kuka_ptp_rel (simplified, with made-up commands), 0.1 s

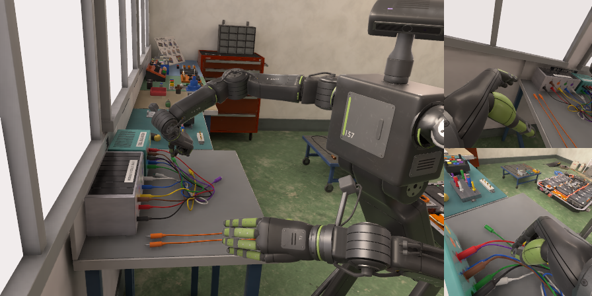R joints 90 46 -114 63 -101 108 10, 472 -507 85, 11 -44 -89, -97 -25 1, 0, tips 15 41 124, 17 51 125, 6 44 74, -10 41 65, -21 39 59. L joints 32 50 -27 99 102 -42 14, 526 161 191, -2 -85 -53, -96 17 -23, 96, tips 15 12 123, 21 -106 124, 4 -106 125, -13 -107 122, -28 -104 102. Torso joints 455. Base. Camera 872 685 602, -42 -83 -36, -90 42 6

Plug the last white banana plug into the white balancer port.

R: PTP_REL {A1 0.06, A2 -0.25, A3 -0.01, A4 0.04, A5 -0.10, A6 -0.01, A7 -0.20}
R: SET_thumb({thumb_x 0.0, thumb_y -4.0, thumb_z 1.4})
R: SET_index({index_x -0.7, index_y 4.3, index_z 1.7})
R: SET_little({little_x 0.9, little_y 0.0, little_z -0.1})
